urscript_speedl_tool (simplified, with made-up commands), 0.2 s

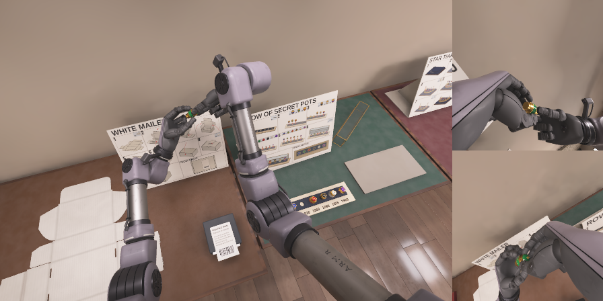R -91 495 427, -83 50 -25, 17 65 74, 11, tips 15 34 124, 22 61 125, 5 60 125, -12 43 56, -28 40 51. L -115 510 420, 86 -42 28, 36 13 -92, 25, tips 15 -27 125, 22 -67 126, 5 -67 125, -11 -40 66, -27 -38 59. Base. Head -17 60. Camera 877, 0 87 50, 100 0 0

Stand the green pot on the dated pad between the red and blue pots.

right: speedl(in_tool([0.000, 0.000, 0.000, 0.00, 0.00, 0.00]), a=5)
right: rq_move(255)
right: set_thumb([0.000, -0.005, 0.005])
right: set_index([0.000, 0.005, 0.005])
right: set_middle([0.000, 0.005, 0.005])
right: set_ring([0.000, 0.000, 0.000])
right: set_little([0.000, 0.000, 0.000])
left: speedl(in_tool([-0.002, 0.004, 0.002, 0.00, 0.00, 0.00]), a=5)
left: rq_move(188)
left: set_thumb([0.000, 0.000, 0.000])
left: set_index([0.000, 0.000, 0.000])
left: set_middle([0.000, 0.000, 0.000])
left: set_ring([0.000, 0.000, 0.000])
left: set_little([0.000, 0.000, 0.000])
set_base([0.000, 0.000, 0.00])
set_head([0.00, 0.00])
